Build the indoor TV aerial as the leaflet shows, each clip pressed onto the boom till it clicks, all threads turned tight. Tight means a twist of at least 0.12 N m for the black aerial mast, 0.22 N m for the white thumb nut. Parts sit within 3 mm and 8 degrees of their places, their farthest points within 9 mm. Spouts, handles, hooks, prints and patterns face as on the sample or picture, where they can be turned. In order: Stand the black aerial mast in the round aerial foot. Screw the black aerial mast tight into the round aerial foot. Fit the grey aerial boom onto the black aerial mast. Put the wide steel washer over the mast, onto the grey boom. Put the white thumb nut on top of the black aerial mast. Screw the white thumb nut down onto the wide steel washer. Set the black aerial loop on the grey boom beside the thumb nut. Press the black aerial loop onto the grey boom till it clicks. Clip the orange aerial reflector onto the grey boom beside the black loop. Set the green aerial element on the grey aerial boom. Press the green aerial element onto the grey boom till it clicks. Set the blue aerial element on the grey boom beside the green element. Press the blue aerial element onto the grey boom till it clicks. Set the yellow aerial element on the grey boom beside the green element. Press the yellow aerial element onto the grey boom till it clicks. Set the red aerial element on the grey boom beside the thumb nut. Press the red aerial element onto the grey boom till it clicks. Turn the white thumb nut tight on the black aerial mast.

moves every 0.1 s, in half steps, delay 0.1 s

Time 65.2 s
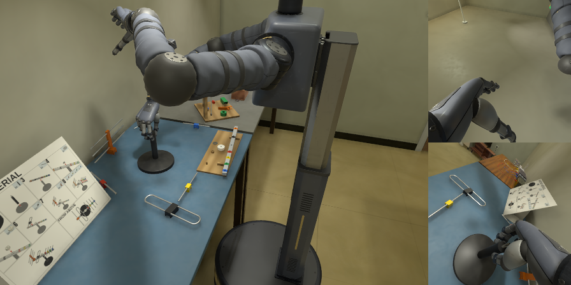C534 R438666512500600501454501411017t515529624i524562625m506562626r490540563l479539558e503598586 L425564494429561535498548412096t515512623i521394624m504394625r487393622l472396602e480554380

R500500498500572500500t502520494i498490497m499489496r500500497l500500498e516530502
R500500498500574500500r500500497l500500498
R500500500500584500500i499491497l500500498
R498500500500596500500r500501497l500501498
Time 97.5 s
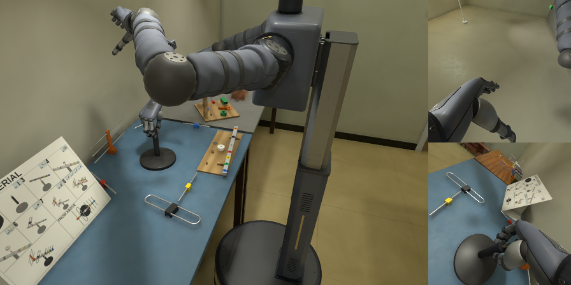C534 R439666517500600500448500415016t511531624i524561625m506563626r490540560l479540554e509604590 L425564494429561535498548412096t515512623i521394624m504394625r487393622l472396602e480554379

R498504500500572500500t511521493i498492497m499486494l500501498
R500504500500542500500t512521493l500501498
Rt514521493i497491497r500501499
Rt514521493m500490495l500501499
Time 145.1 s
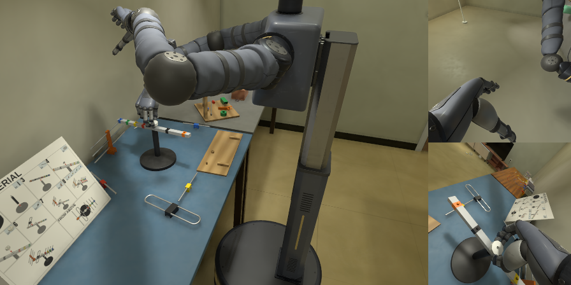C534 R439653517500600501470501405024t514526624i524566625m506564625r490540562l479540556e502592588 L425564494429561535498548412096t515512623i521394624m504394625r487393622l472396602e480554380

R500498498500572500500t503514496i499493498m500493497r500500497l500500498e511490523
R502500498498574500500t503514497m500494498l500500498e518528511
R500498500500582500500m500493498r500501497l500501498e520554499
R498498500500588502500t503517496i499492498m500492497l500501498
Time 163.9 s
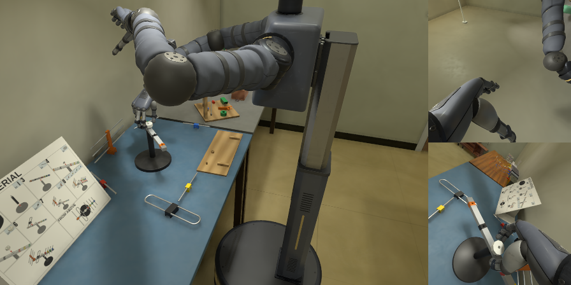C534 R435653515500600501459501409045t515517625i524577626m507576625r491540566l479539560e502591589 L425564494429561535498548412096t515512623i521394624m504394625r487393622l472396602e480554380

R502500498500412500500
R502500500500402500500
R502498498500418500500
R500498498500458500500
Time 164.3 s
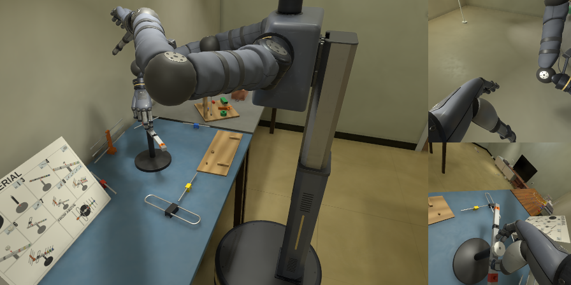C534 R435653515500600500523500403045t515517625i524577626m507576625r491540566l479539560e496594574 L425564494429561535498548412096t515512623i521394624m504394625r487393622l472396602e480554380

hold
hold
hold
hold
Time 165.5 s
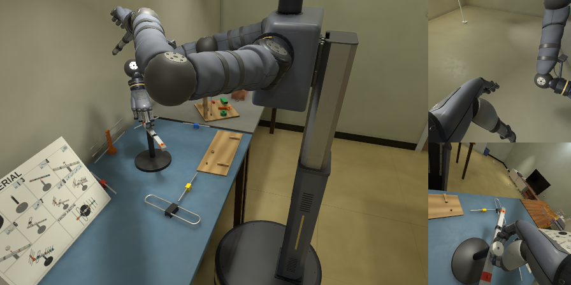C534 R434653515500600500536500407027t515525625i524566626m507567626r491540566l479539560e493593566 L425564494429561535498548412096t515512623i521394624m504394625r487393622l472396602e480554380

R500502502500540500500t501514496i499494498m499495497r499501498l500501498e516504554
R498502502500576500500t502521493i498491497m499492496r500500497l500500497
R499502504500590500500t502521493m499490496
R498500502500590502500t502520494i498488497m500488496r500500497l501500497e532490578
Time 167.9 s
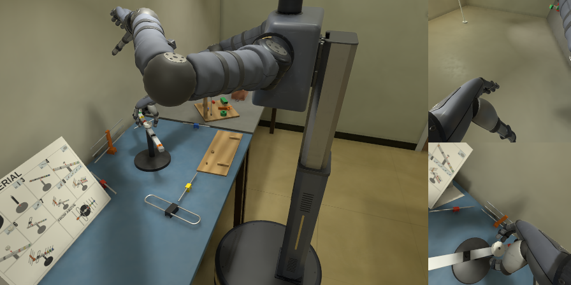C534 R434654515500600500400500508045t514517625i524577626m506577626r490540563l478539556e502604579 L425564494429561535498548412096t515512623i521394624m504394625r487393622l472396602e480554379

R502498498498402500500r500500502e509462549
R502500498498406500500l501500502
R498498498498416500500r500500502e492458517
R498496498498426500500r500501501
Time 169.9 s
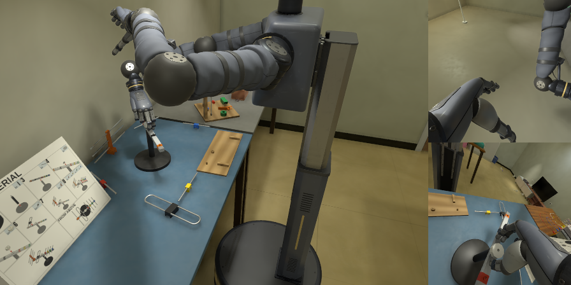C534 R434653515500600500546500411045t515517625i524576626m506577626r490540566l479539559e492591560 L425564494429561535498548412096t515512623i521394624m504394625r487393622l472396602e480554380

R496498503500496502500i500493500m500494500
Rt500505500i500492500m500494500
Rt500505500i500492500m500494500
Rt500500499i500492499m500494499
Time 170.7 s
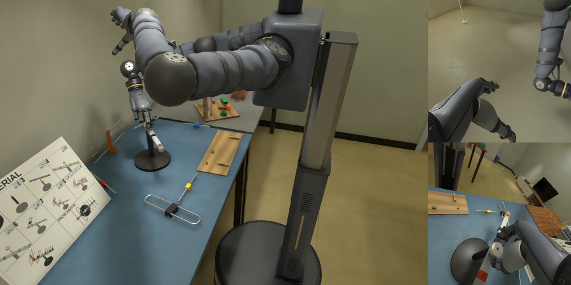C534 R433653515499600501545501411028t514521624i524564626m506563626r490540566l479539559e491591559 L425564494429561535498548412096t515512623i521394624m504394625r487393622l472396602e480554379

R501504504498576500500t503524494i498487496m500491495r500500498l500500498e533518600
R501506504498578500500t505538486i496480492m499484491r500500497
R500508502500578500500t506541483i496478491m499482491l501500497
R500508500500578500500i496477491m499481491r500500497
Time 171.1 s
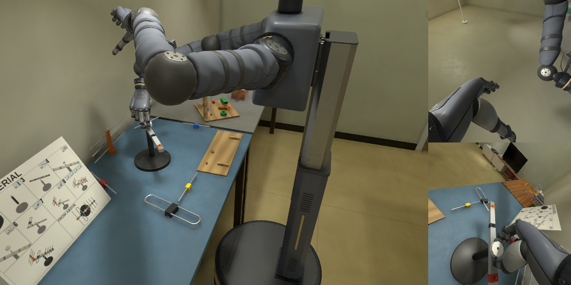C534 R433654515500600501492501400023t514524624i524563625m506562624r490540564l478539558e497594578 L425564495429561535498548412096t515512623i521394624m504394625r487393622l472396602e480554379

R500508500500576500500t506539484r500500497l501501498e520482552
R502510500500576500500l501501498e516486538
R502512500500574500500r500500497l500500498e519518521
R502512500500572500500t508540483m500483492l500500498e519538507
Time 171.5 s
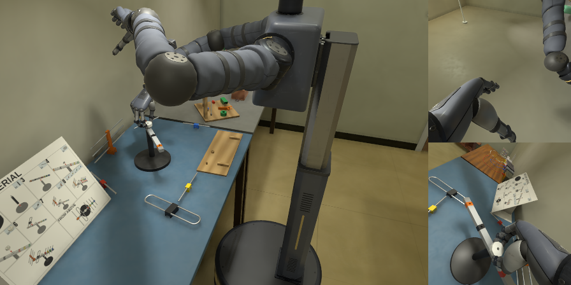C534 R433654515500600501440501420022t512524624i525562625m505561624r490540561l479540555e502591588 L425564494429561535498548412096t515512623i521394624m504394625r487393622l472396602e480554379

R500510500500552500500
Rt510540483r500501497l500501498
R502510500500504500500
hold
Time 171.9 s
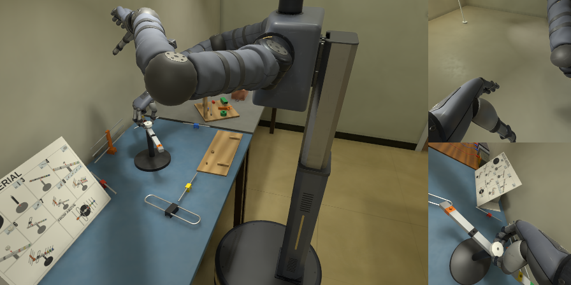C534 R433654515499600501420500441022t511524624i525561625m507561624r490540558l479541553e504596590 L426564494429561535498548412096t515512623i521394624m504394625r487393622l472396602e480554380

Rt511540483r499501499l500501499
Li499500500m500504500
Li498500500m500524497r500516501l500505502
Rr500502499 Li496500500m501551480r500544493l502529507
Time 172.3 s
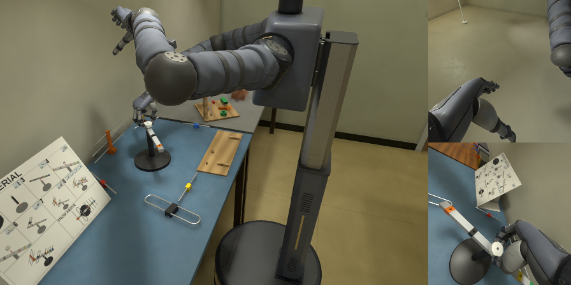C534 R432654516499600500420499441022t513524624i525562625m507561624r490541557l478542551e505596590 L426564494429561535498548412096t515512623i521394624m504396625r487393622l472396602e480554380

Li495500500m502556456r502563465l506558492
Lm502536456r503549448l507559464
Lm501513472r502521456l505535455
Lm501503491r501504479l501509468
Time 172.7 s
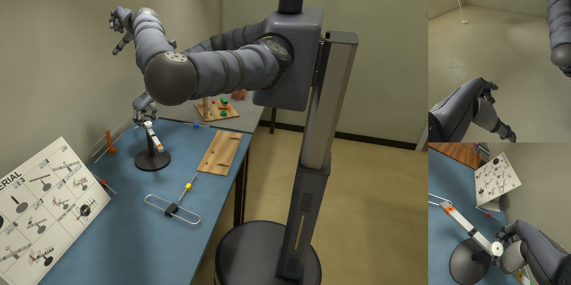C534 R432654516499600500420500441022t513524624i525562625m507561624r490543556l478542551e505596590 L426564494429561535498548412072t515512623i516396624m506455582r490459581l479460584e480554380

Rt510541482i495478491 Lm500501495r500501496l500500488
L498502498t500498501i500502501r500501495l501499494
L499524496t500490501i500511501r500500496
R503510495 L499554494t500489501i500512501
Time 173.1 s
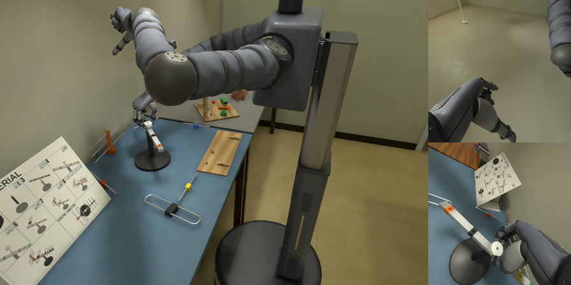C534 R432654516499600500420500441022t514524624i527561625m507561624r490543556l478542551e505596590 L425565494429561535498548412069t515511623i515397625m506456575r490460568l479461562e480554379

L500580490t500487501i500511500l500500499
L500598488498500500500i500503500
L504606483494498499500t500495499i500502500
L505606479490498500500t500500499
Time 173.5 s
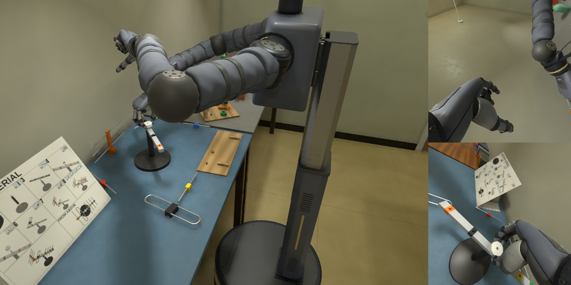C534 R432654516499600500420500441022t514524624i527561625m507561624r490543556l478542551e505596590 L426583492429561535498547412049t515497626i515410626m506456575r490460566l479461560e481562378

L510604472488498500500t500498501i500511500m500500499r500500499l500500499
Rt511541482i493477490 L517600467488498500500t500501500i499500500l500500499
L531596467488498500500t500490500i500509500m500500499
L548592471488498500500t500505499i500495500m500500501l500500501
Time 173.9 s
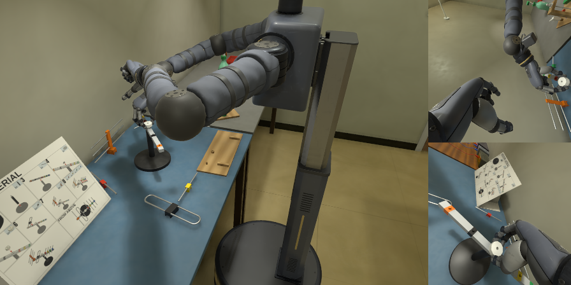C534 R432654516499600500420500441021t515524624i530560625m507560624r490543556l478542551e505596590 L429605486428564528499539408046t515496625i515415626m506456574r490460566l479461559e484570375

L560586483488498500500t500502499i500498499m500500501r500500501l500500501
Ri487476489m499488494 L567582500488498500500t500503499i500494499e495522505
L569580518488498500500
Rt510540482i488474488m499489495 L567578530488498502500i500498500
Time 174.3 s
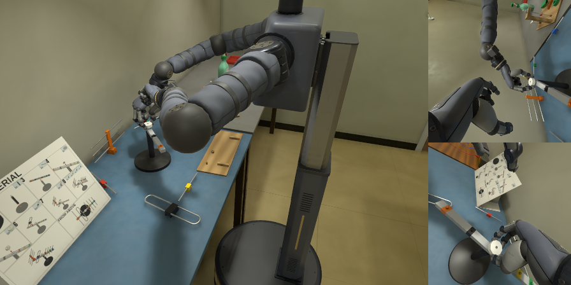C534 R432654515499600500420500441020t517525624i527564626m506557623r490543556l478542551e504596590 L442624483428566521501531405047t515496624i515412625m506456575r490460566l478461560e487575373

Rt505539483m499493497 L562582537488498500500
Rt500539483m500498499 L555582542488498500500
Rt499539482m500501500 L548584547488498500500e449572576
L540586553488498500500
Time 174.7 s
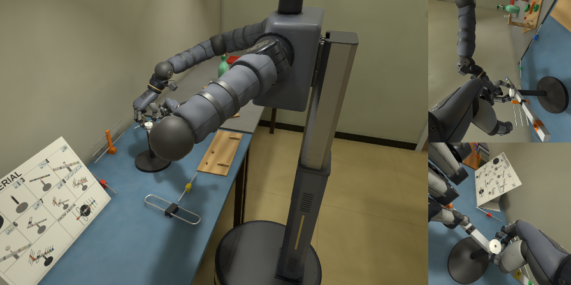C534 R433654516499600500420500441017t521525624i527564626m505551621r490543556l478542551e505596590 L455641492427567514502523403047t515495624i515411625m506456575r490460566l478461560e478588383

L529588556486498500500
L518592556486498500500
Rt504538483i491470486m500497499 L504594556488498500500e484562583
L492594554490498500500e490552580
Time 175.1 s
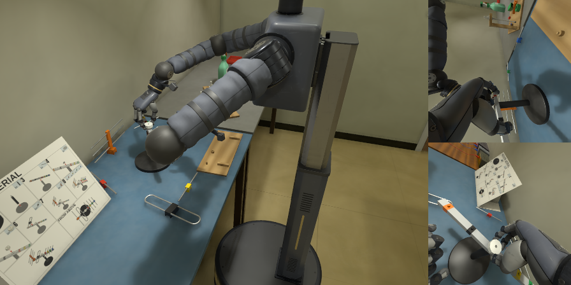C534 R433654515499600500420500441017t518526623i528564626m505554621r490543556l478542551e505596590 L461661504427568506504513401047t515495624i515411625m506456575r490460566l478461560e471604402

L477592550490498500500e493542572
Rm500498500 L464588544488498500500e496534565
L453578535488498500500e496522555
L449566526492500499500e496514543
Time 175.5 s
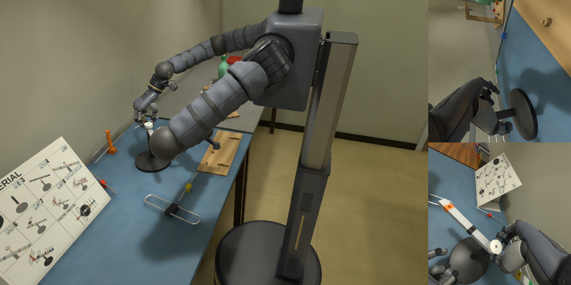C534 R433654515499600500420499440018t518526623i525565626m505553622r490543556l478542551e505596590 L455680514427568499506504400047t515495624i515411625m506456575r490460566l478461560e469614418

L456550517494500499500
L463536510
Rt503538483m501500500 L476520504
hold
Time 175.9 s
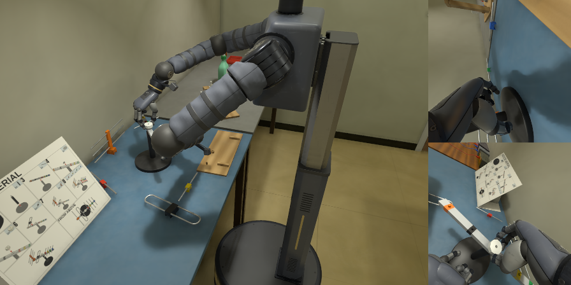C534 R433654515499600500420499440018t518526623i525565626m505553622r490543556l478542551e505596590 L446690517427568496506500400047t515495624i515411625m506456575r490460566l478461560e468617426

hold
Rt502538483m501500501 L501506496
L503512491
L502514490
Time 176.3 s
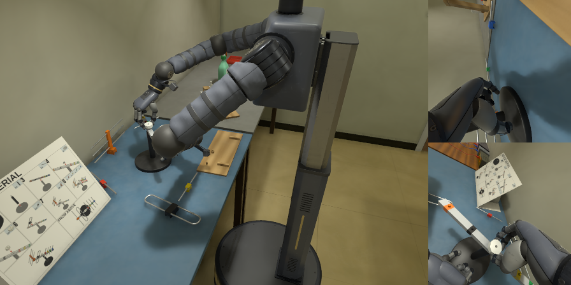C534 R433654515499600500420499440018t518526623i525565626m506553622r490543556l478542551e505596590 L446691517427568496506500400047t515495624i515411625m506456575r490460566l478461560e469617426

L503514491
Rt501538483m500501501 L501514494
R500510498 L501514496
R498510500 L499516494
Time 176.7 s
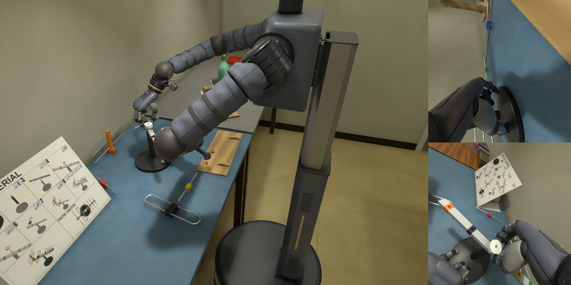C534 R433654515499600500420499440017t516527623i525565626m505553622r490543556l478542551e505596590 L447694515427568496506500400047t513495624i515411625m506456575r490460566l478461560e470618425

R498510500502500498500 L497518494t503501500
R496510501 L495520495
R496510501502504498500 L495520493t506501501
R496510503502528498500 L495520493t507501501i503500501
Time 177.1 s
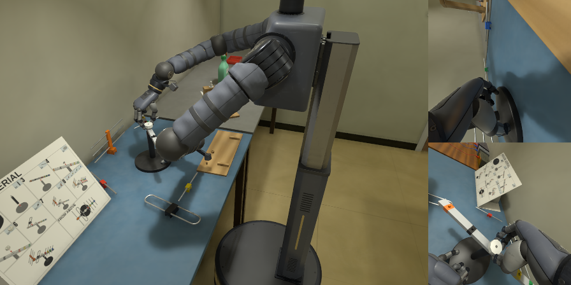C534 R433654515499600500419499441017t514528623i525565626m505554622r490543556l478542551e505596590 L448694515426567496506501400047t510495624i512411625m506456575r490460566l478461560e471619425

R498510502502552498500 Lt509501501i505500501
R498510502502564498500 Lt510501501
R499510504502566498500 Lt511501501
R501510504502568498500 L495520493497502496500t512501501i506500501
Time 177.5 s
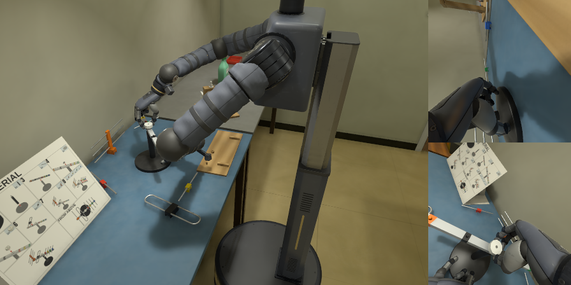C534 R434654515500600500403500474017t512528623i525565626m505555622r490543556l478542551e505600588 L448694515426567496506501400047t510495624i513411625m506456575r490460566l478461560e471620425

R500510502502564500500t507536484i494468485e488518463
R498510502502540500500 Lt513502500
Lt509501500i504502500
Lt505493500i502509500m500500498r500499498l501500498
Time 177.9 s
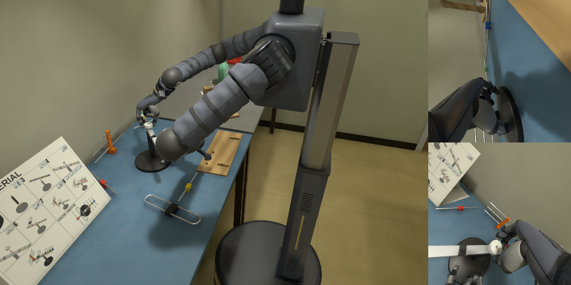C534 R434654516499600500400499509017t511528623i526565626m505555623r490543556l478542551e503603582 L448694515426567496506501400047t512495624i514411625m506456575r490460566l478461560e471619425

Lt504485500i502517500m500500497r500500497
Rt507527491i494475490 Lt504487500i502513500m500500497l501500497
R496508501499502496500t502510498i498491498m500499500 Lt505491501i503509501m500500497r500500497l501500497
Rt500499500i501501500m500501500 Lt505493501i503507501m500500497r500500497
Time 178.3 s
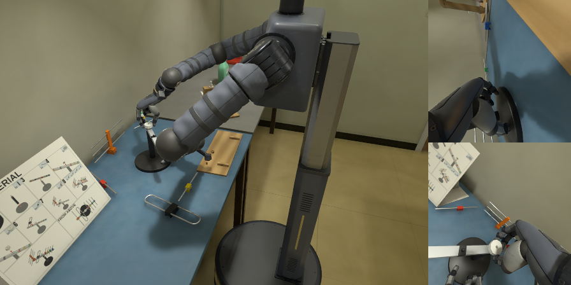C534 R434654516499600500400499509018t512528623i524566626m505555622r490543556l478542551e503603582 L448694515426567496506501400046t510495624i512411625m506456572r490460564l479461557e471620425

R496506499t499499499i502502499m500503500 Lt505495501i503505501m500500497r500500497l500500498
R495504497t499498499i501503499m500505500 Lt505496501i503504501m500500497r500499498l500499498
R495502495t499497500i500503500m500506501 Lt505497501i503503501
R495500495500492500500t501489501i499511500m500518503r500498504l501498502 Lt505496501i503504501l500499500
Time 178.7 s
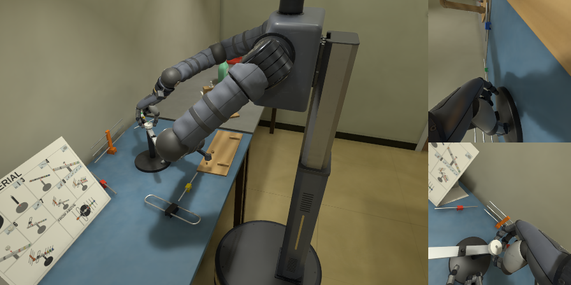C534 R434655516500600500401500510023t511525623i526568626m505558622r490543556l478542551e503604581 L448694515426567496506501400046t510495624i512411625m506456568r490460561l479460555e471620425

R495500495500454500500t503490501i498509499m501522502r500499503l501498503 Lt505492500i503508500
R495502497500414498500t503494501i498506499m502520501r500498507l501498506 Lt506487500i504514500m500500499r499499499l500500499
R496500501500404498500t502499501m501506501r500500504l500499505e505452546 Lt506479499i504521499m500499498r500499498
R496500501498412500500i500499500m500498500r500499503 Lt506483500i504518500m500500497r500499497l500499498
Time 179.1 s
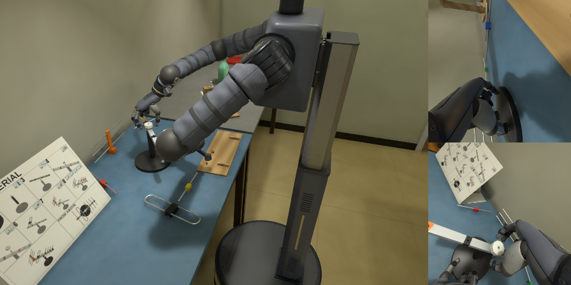C534 R434654514501600500405501469048t514516624i524577625m506581624r490541561l479539556e504601586 L448694515426567496506501400046t509495624i512411625m506456567r490459560l479459554e471620425

R494500499498420500500t501501500i500499500m500496500r500500502l500500502 Lt506489500i504512500l500499498
R494500499500422500500r500500502l500500502 Lt507495501i503508501m500499498r500499498l500499498
R496500499500424500500r500500502 Lt507498501i503505501
R496500499498434500500r500500502 Lt507499501i503504501m500500501r500499500l501500500
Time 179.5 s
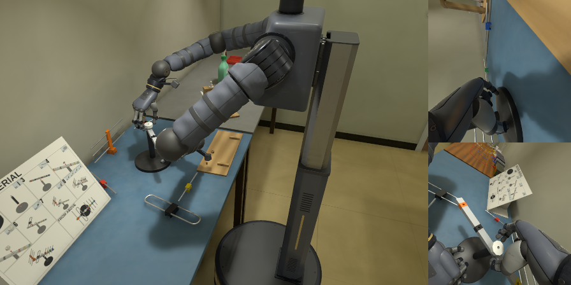C534 R434654514500600501439501421045t515517624i524577625m506577625r490541564l478539559e503594589 L448694515426567497506501400043t508491624i512412625m506455564r490458557l478458552e471619425

R496500499498462498500 Lt507501501i503503501m500501503r500500502l501501502
Rr500499501 Li503502500m500501504r500501503l501501503
R496504501500498500500 Lt507502500m500500504r500501504l500501503
Li503501500m500500503l500501503
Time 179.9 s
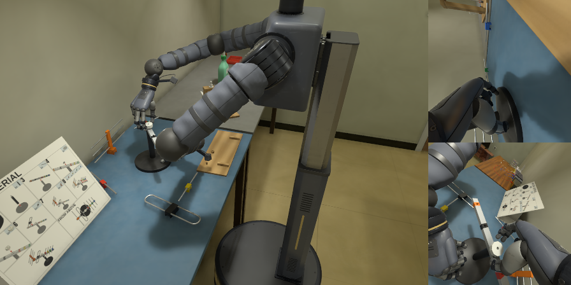C534 R434653514500600500459500409045t515517624i524577625m506577625r490540566l478539559e502595586 L448694515426567497506501400042t508491624i512412625m506456567r490458559l479459554e471619425

Lm500500503r500501503
Lt507503501i503501501l500501502
Lm500500502r500501502
R494504501
Lm500500502l501500501
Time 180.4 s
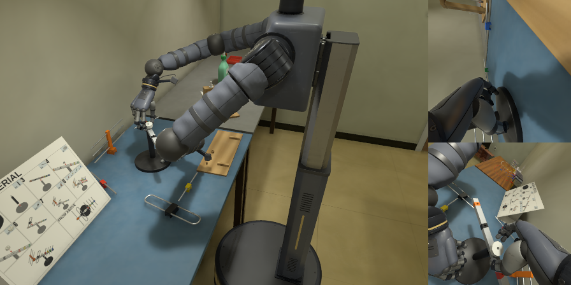C534 R434654514500600500459500409045t515517624i524577625m506577625r490540566l478539559e502595586 L448694515426567497505501400042t508491624i512411625m506456571r491460563l478461557e471619425

Lr499500501
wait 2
R498502498500496500500t500504500i500495500m500496500
R498500498500494500500
Rt500504500m500496500 Ll500500501
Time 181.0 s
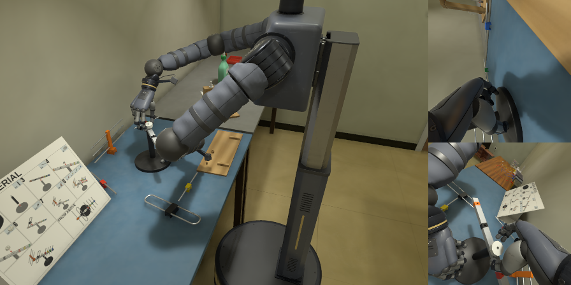C534 R434654514500600500460500408044t515517624i524576625m506577625r490540566l478539559e502595586 L448694515426567497505501400042t508491624i512412625m506456572r490460564l479461558e471619425

Rt500504500i500496500m500496500
Ri500496500m500496500
Rt500503500i500496500m500496500
Rt500504500i500496500m500496500
